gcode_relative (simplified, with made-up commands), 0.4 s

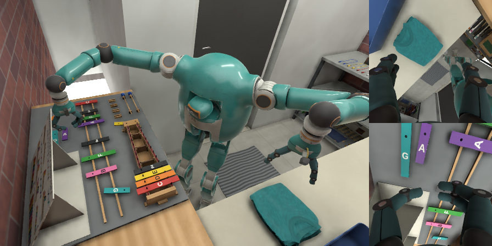R 478 -523 930, 1 -2 -100, -92 38 -2, 27, tips 0 -23 130, 12 21 131, -12 21 131. L 339 402 1081, 0 0 -100, 0 -100 0, 126, tips 0 75 145, 12 -74 147, -12 -74 147. Base. Camera 929 256 1646, -70 -31 -65, -46 89 8

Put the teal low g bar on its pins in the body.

T1 G91 G1 X36.7 Y-68.0 Z-15.7 A-0.5 B0.2 C-13.1 S27.2
